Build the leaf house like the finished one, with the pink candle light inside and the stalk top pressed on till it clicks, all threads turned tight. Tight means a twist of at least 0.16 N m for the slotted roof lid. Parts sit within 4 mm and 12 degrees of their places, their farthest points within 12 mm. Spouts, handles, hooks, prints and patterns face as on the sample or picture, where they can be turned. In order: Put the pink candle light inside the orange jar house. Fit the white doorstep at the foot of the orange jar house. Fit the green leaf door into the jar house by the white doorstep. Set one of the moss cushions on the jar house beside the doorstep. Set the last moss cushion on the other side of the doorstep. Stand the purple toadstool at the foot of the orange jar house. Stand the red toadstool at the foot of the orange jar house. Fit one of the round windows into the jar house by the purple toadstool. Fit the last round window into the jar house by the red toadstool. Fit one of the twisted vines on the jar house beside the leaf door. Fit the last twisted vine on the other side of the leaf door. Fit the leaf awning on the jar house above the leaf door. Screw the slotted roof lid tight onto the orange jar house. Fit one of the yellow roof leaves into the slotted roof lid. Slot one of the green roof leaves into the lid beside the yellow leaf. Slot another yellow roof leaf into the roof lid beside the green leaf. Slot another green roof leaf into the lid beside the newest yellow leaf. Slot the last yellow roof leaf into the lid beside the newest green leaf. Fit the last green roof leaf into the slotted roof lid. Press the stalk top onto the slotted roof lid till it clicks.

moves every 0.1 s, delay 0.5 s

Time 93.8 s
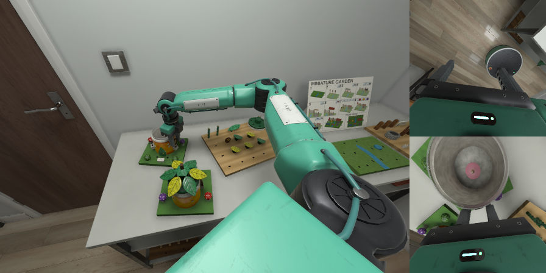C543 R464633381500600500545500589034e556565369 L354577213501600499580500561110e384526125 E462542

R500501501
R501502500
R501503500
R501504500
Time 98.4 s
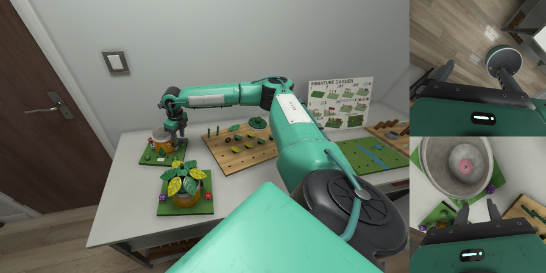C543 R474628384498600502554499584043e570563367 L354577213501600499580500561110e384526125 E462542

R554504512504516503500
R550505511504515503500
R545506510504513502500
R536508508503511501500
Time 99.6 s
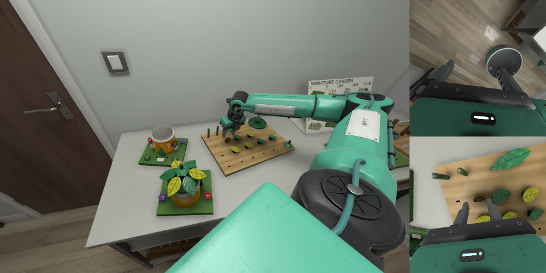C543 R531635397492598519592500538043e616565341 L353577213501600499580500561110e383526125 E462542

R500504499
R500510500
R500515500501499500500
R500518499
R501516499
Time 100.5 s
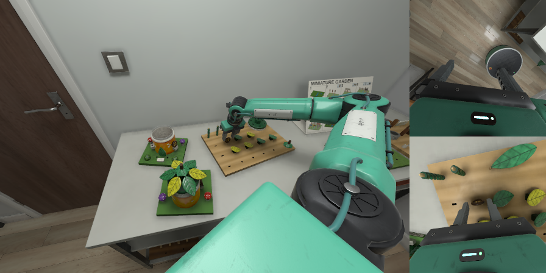C543 R531643397492598520592500539043e615566342 L353577213501600499580500561110e383526125 E462542

hold
hold
R501500500
hold
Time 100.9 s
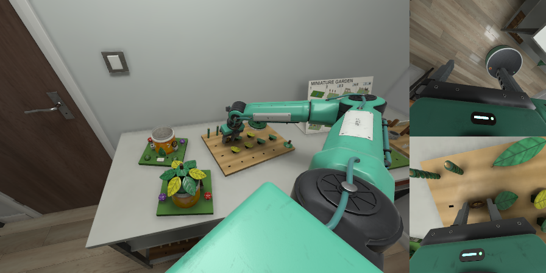C543 R531646397492598520592500539043e614566342 L353577213501600499580500561110e383526125 E462542

hold
R501494499
R500487499500501500500
R496477499500503500500
R490469498500505500500e496494505
R473466496500513500500e484493516
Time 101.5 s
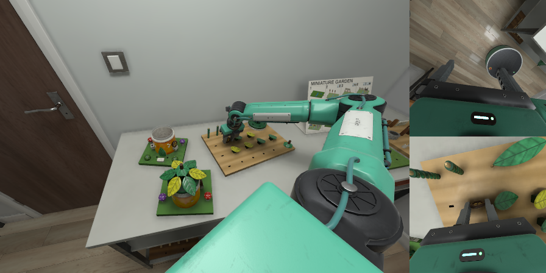C543 R531646397492598520592500540034e614566343 L353577213501600499580500561110e383526125 E462542

R457469494500521500500
R448474494500525500500
R444478493500527500500
R442479492500528500500
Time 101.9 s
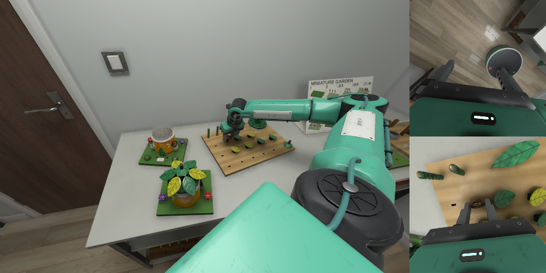C543 R530639397492598520593500537034e614565343 L353577213501600499580500561110e383526125 E462542

R442479491500529500500e439492529 Le499501501
R443480491500529500500e437490524
R443480491501528500500e435490519
R443480491501528501500
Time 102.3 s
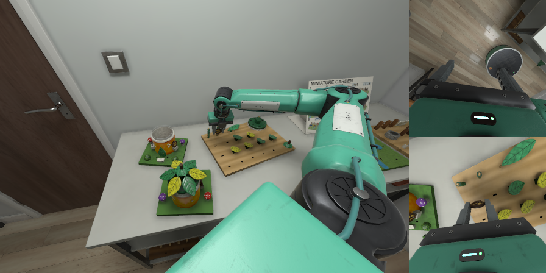C543 R511626395499598521600500505034e597564356 L353577213501600499580500561110e383526125 E462542

R443480491500529501500
R443480491500529501500
R442480491501528501500
R443482491501528500500
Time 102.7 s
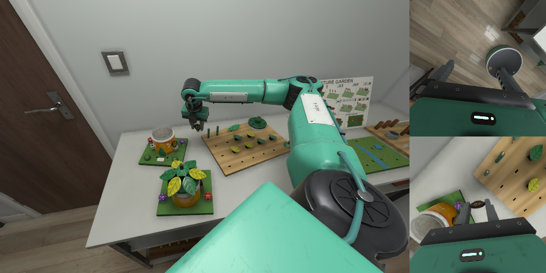C543 R485617391508598519593500463034e569560367 L353577213501600499580500561110e384526125 E462542

R445487491500527500500
R455508493500522501500
R468531495501516501500
R483544498501510501500
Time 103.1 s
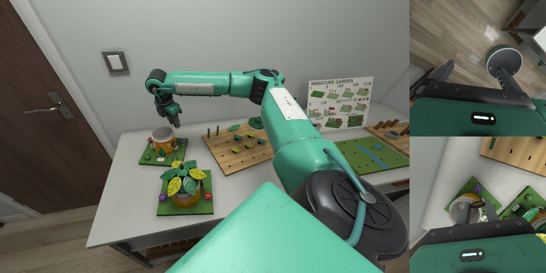C543 R459609388515598514568500426034e540556369 L354577213501600499580500561110e384526125 E462542

R493546499501505501500
R499541500500502501500
R500533500
R501522499
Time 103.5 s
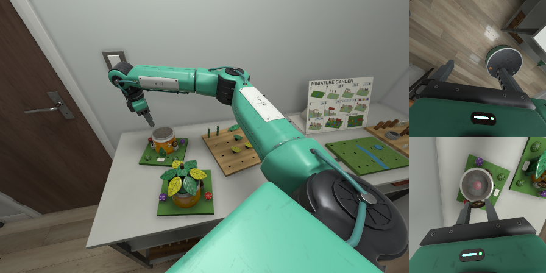C543 R439607385519598508539500408034e521556366 L354578213501600499580500561110e385526125 E462542

R501513499
R502506500
hold
hold
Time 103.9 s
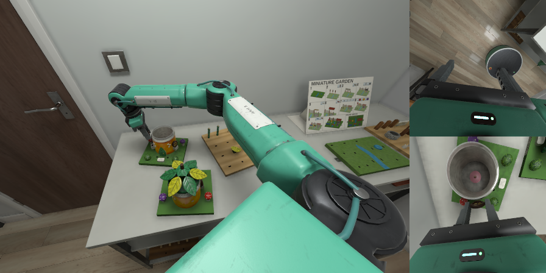C543 R433628384519598506529500404034e514568364 L354577213501600499580500561110e384526125 E462542

hold
hold
R502501500
R503503500
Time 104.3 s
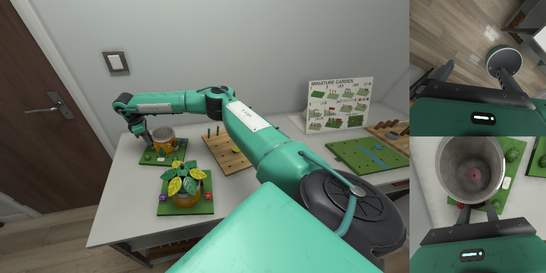C543 R433633384519598506530500404034e514570364 L354577213501600499580500561110e384526125 E462542

R503504499
R501504499
R501503500
R501503500
R501504500
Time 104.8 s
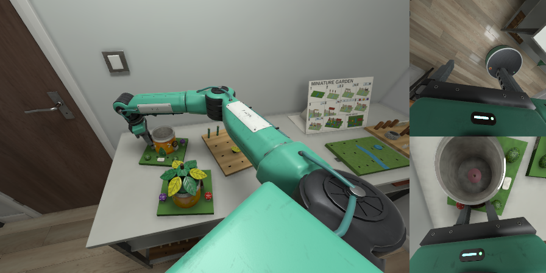C543 R433634384519598506530500405034e515570364 L354577213501600499580500561110e384526125 E462542

R502504500
R502505500
R502505500
R502506500
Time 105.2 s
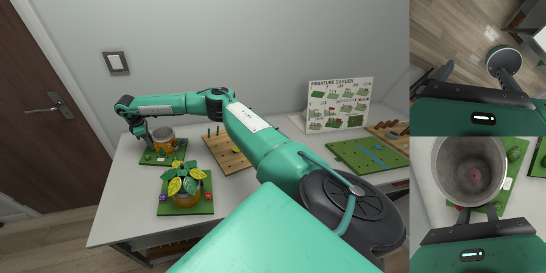C543 R433635384519598506530500405034e515571364 L354577213501600499580500561110e384526125 E462542

R502505500
hold
R502503500
R502501500
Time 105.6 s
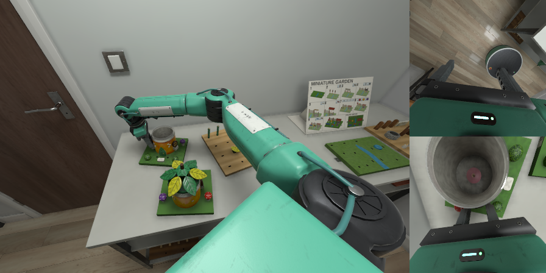C543 R433637384519598506530500405034e514572364 L354577213501600499580500561110e384526125 E462542

R502500500
hold
hold
R502500500500500500510
R502500500500500500509
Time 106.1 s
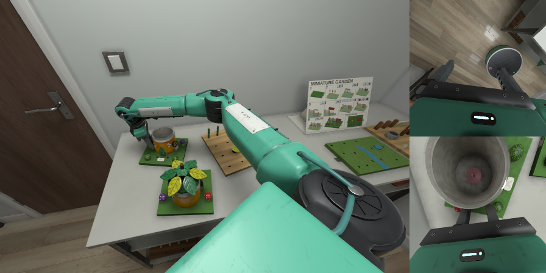C543 R433638384519598506530500405034e514572364 L354577213501600499580500561110e384526125 E462542

hold
hold
hold
hold
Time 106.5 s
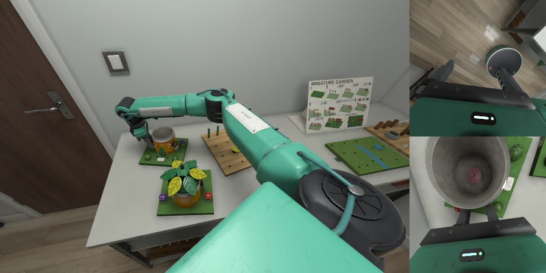C543 R433638384519598506530500405044e514572364 L354577213501600499580500561110e384526125 E462542

R501491500
R501482500
R502469500
R505458501500499500481
R515451504499498501500
R528452508499497502500
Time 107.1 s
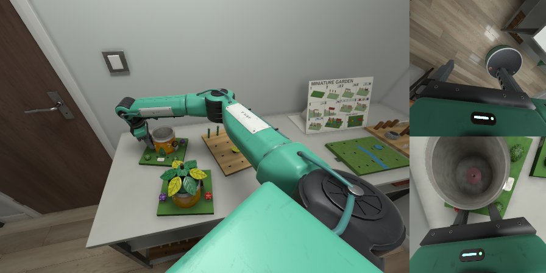C543 R433637384519598506530500405043e515571364 L354577213501600499580500561110e384526125 E462542

R543464514499494503500
R553481517498493504500
R558497519498492504500e559499507
R558506519498492504500e559503503
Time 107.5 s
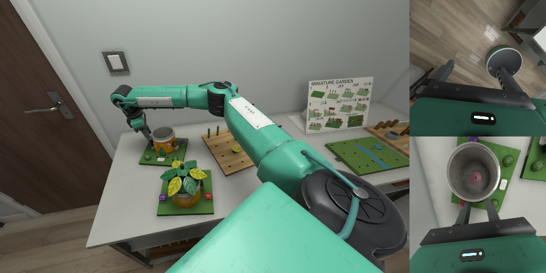C543 R436620385518598506531500405024e519563366 L354577213501600499580500561110e385526125 E462542

R558511518498492504500e557506499
R557514517497492504500
R556514517497493504500
R554514517498493504500
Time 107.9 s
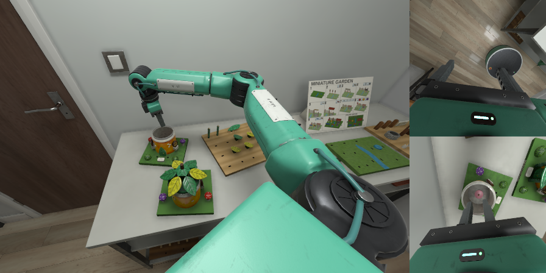C543 R454610390513599506539500408024e535559369 L354577213501600499580500561110e384526125 E462542

R550515515498493503500
R545515513498494503500
R537515511498495502500
R528514508499496501500
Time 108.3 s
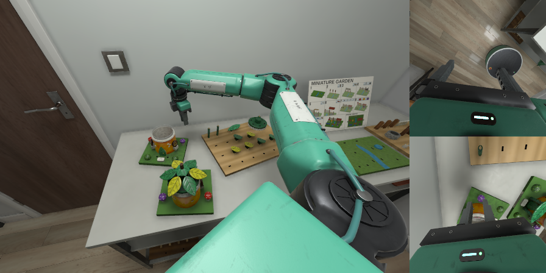C543 R479615398506600504550500414024e562561368 L354577213501600499580500561110e384526125 E462542

R516512504500498501500
R507510501
R501505500500500500500
hold
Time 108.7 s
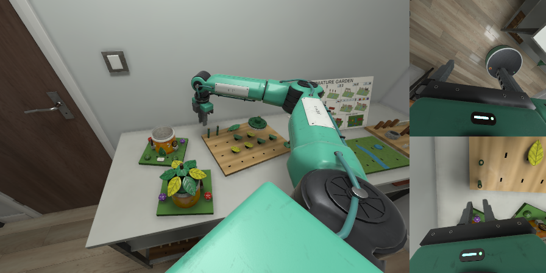C543 R500622405501600501559501419024e581565363 L353577213501600499580500561110e384526125 E462542

hold
R501499499
R501500499
R501505499
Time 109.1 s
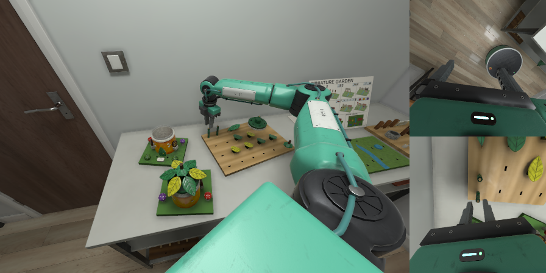C543 R505628407499600501561501421024e587567361 L353577213501600499580500561110e384526125 E462542

R500511498
R500516499
R500518499
R501515499e497502501
R501509499
R501503499
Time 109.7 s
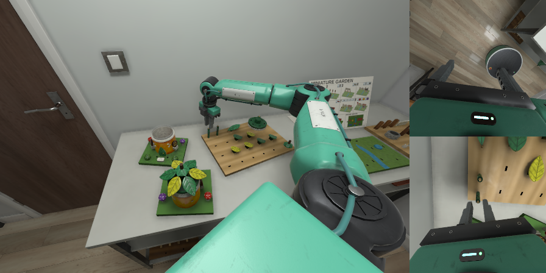C543 R505629407500600501561501421024e587568361 L353577213501600499580500561110e384526125 E462542

hold
R500499500
R500499500500500500476
hold
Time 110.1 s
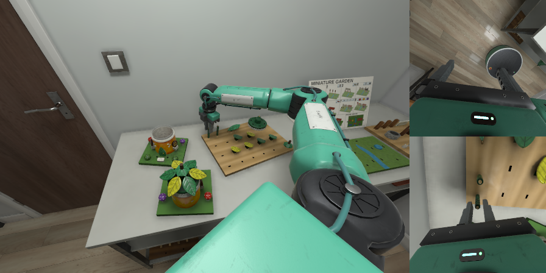C543 R505637406500600501561501421024e586570361 L353578213501600499580500561110e384526125 E462542

hold
hold
hold
hold
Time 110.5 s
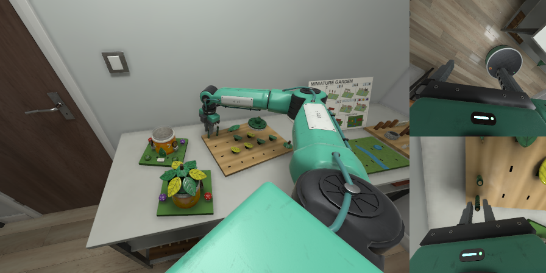C543 R505638407500600501561501421024e586570361 L353578213501600499580500561110e384526125 E462542

R501494499
R501487499
R500477498500499500500
R498469495500497500500
R492464484500490500500
R484464472500482500500
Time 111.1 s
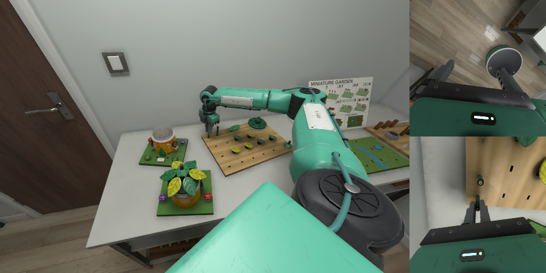C543 R505638407500600501561501421011e586570361 L353578213501600499580500561110e384526125 E462542

R476477461500475500500
R470491455499469500500e485495507
R465497457499467500500
R461497462500467500500
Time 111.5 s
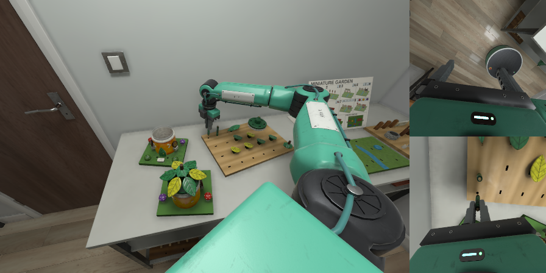C543 R505629406500600501563501422011e587567361 L353578213501600499580500561110e384526125 E462542

R457497467500467500500
R454498472499467500500
R450498478499467500500
R448500484500468501500
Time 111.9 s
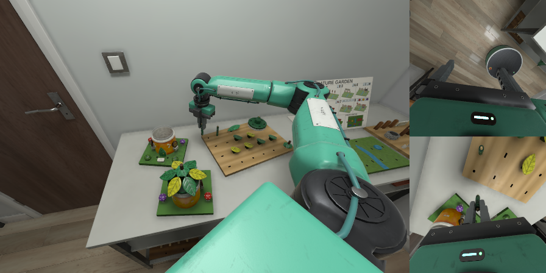C543 R493618388500600501589501455011e581563363 L353577213501600499580500561110e384526125 E462542

R455512488500473501500e454502505
R467525492500480501500e465508502
R482530496500489501500
R494529499501496501500
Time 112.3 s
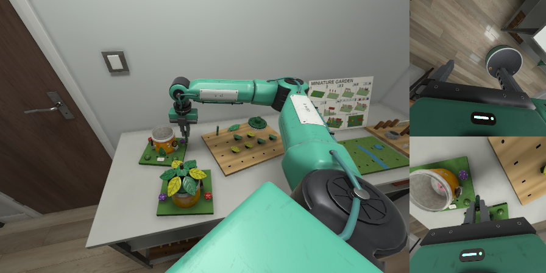C543 R476617376500600500600500498011e569564367 L353577213501600499580500561110e384526125 E462542

R500521500
R501513500500500500500
R501505500
hold
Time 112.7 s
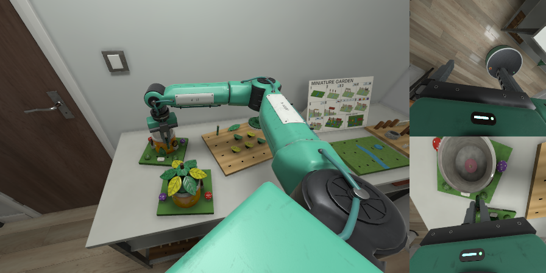C543 R456622370500600500592500539011e550565370 L354577213501600499580500561110e384526125 E462542

hold
hold
hold
hold
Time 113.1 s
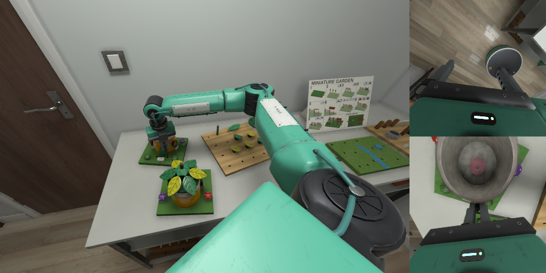C543 R454632370500600500591500542011e547570369 L354577213501600499580500561110e384526125 E462542

R502500500
R502501500500500501500
R501502500
R501503500
R501503500
R501503500
R501504499
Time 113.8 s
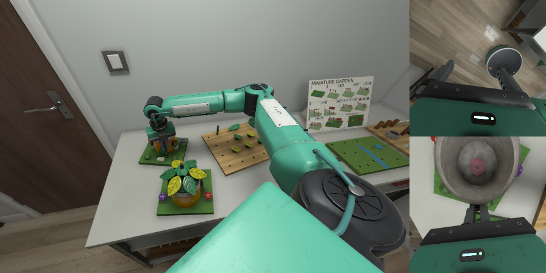C543 R454633370499600500591500542011e548570369 L354577213501600499580500561110e384526125 E462542

R501504499
R501504499
R501505500
R501506500500500500500
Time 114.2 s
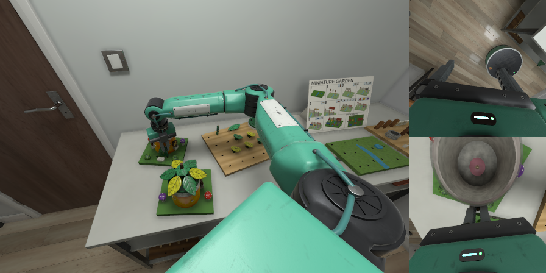C543 R454634370499600500591501542011e548570369 L354577213501600499580500561110e384526125 E462542

R501506499
hold
hold
R502501499
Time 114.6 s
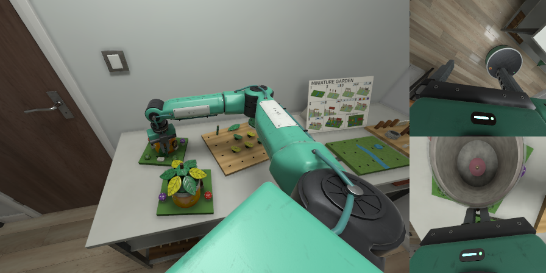C543 R454635370499600500591501542011e548571369 L354577213501600499580500561110e384526125 E462542

R502500499
R501499499
hold
hold
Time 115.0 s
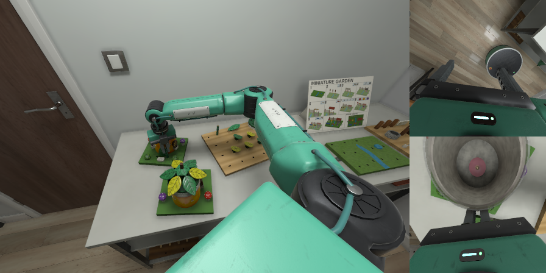C543 R454637371499600501591501542011e547572370 L353577213501600499580500561110e384526125 E462542

hold
R501499499500500500510
R501499499500500500508
hold
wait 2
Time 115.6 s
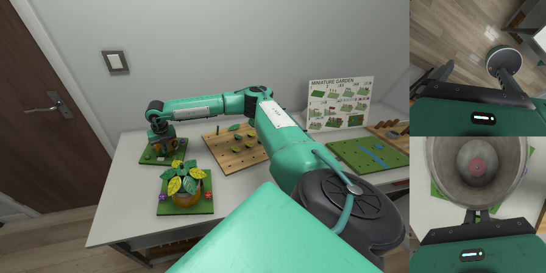C543 R454637370499600501591501542011e547572369 L354577213501600499580500561110e384526125 E462542

hold
R502491500
R503482501
R510473502500503501500
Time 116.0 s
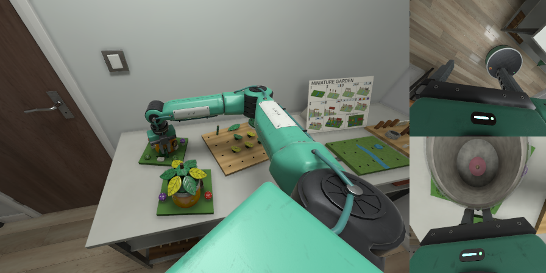C543 R454636370499600501591500542019e547572369 L354577213501600499580500561110e384526125 E462542

R520470503500506500505
R539478508500511500500
R555489513499516500500
R562496519499519500500e557496490
R561497524500519500500e554494487
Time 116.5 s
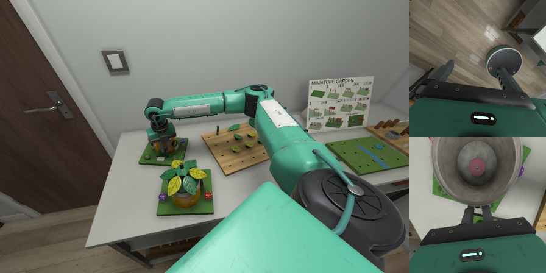C543 R455631370499600501591501541019e550569369 L354577213501600499580500561110e384526125 E462542

R557498529500519499500
R553498533500519499500
R550497538500519500500
R547497541500519500500
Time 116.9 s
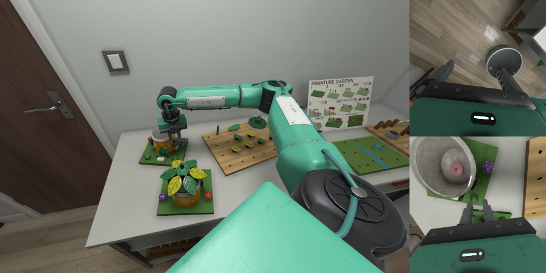C543 R473624375499600501597501523024e570566367 L354577213501600499580500561110e384526125 E462542

R541498543500518499500
R534500541500516499500
R525504534500513500500
R518508525500509500500e500500500
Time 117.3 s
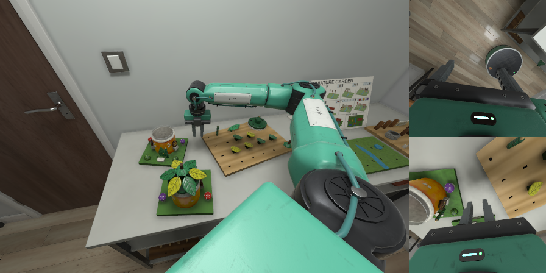C543 R498623388499600501600501494024e589565360 L353577213501600499580500561110e384526125 E462542

R511510513e497499502
R504510504501501500500
hold
R500501499
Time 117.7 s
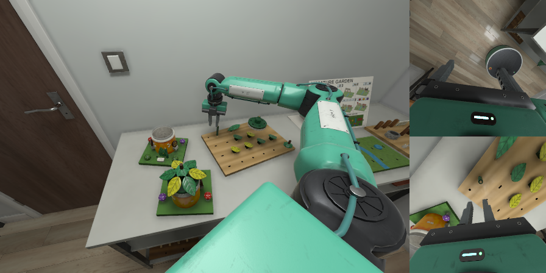C543 R514623407500600500595500468024e594566357 L353577213501600499580500561110e383526125 E462542

hold
hold
hold
hold
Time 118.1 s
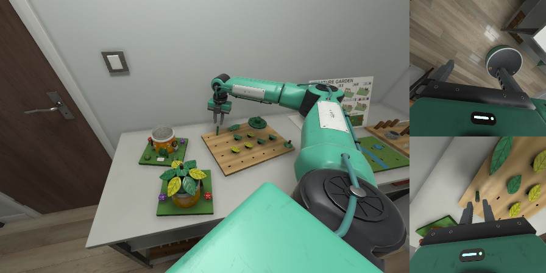C543 R518628412499600500593501462024e594566357 L353577213501600499580500561110e384526125 E462542

R500499499
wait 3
R500505499
R500511499
R500516500
R501518500
R501515499
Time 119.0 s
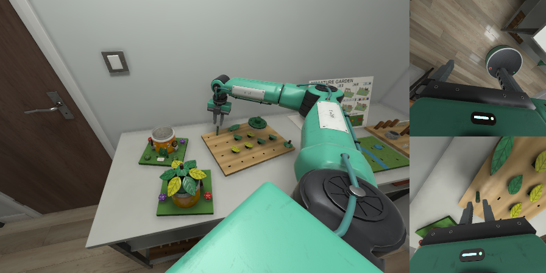C543 R518628412499600500593501462024e594566357 L353577213501600499580500561110e384526125 E462542

R500509499
hold
hold
R501499499500500500476
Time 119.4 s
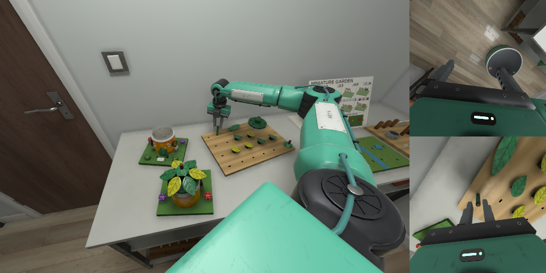C543 R518635412500600500593501462024e593568357 L353577213501600499580500561110e384526125 E462542

hold
hold
hold
hold
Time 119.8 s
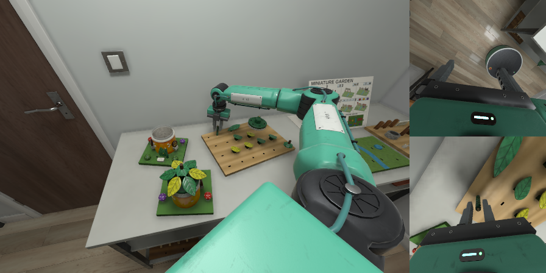C543 R518637412500600500593501462024e593568358 L353577213501600499580500561110e384526125 E462542

hold
R500494500
R499488499
R495481493501501500500
R488476486501502501500
R478475476500502501500
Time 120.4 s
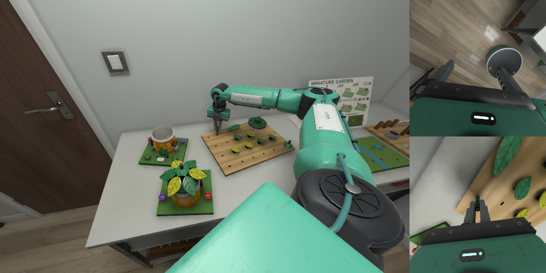C543 R518637412500600500593500462011e593568358 L353577213501600499580500561110e384526125 E462542

R469476467499503500500
R463477463499504499500
R460477462500504500500e477492511
R457477464500504500500
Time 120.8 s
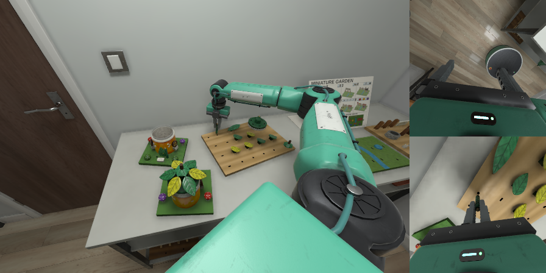C543 R515630409499600501592501461011e593567357 L353577213501600499580500561110e384526125 E462542

R456477467500504500500
R453477471500504500500
R452477474499504501500
R450477477499504501500e452490511
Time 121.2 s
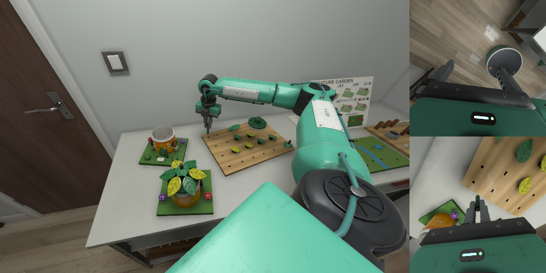C543 R499620394500600501590501456011e587564361 L353577213501600499580500561110e384526125 E462542

R449477480500504500500e449487509
R448477483500504500500e446488506
R448481486500503500500e446491503
R451495490500503501500e451496500
